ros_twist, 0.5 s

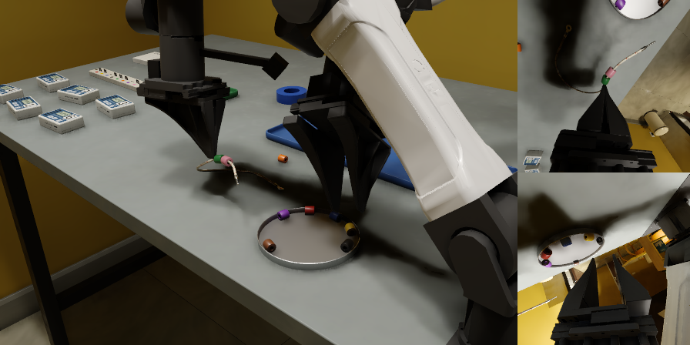R 253 247 54, -28 67 -68, -95 -9 30, 30. L 455 265 72, -6 15 -99, -16 97 16, 0. Camera -32 698 358, 61 -65 -45, -75 -66 -5

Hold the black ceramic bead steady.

right_twist: {linear: {x: 0.000, y: 0.000, z: 0.000}, angular: {x: 0.00, y: 0.00, z: 0.00}}
right_gripper: {position: 0.030}
left_twist: {linear: {x: 0.000, y: 0.000, z: 0.000}, angular: {x: 0.00, y: 0.00, z: 0.00}}
left_gripper: {position: 0.000}
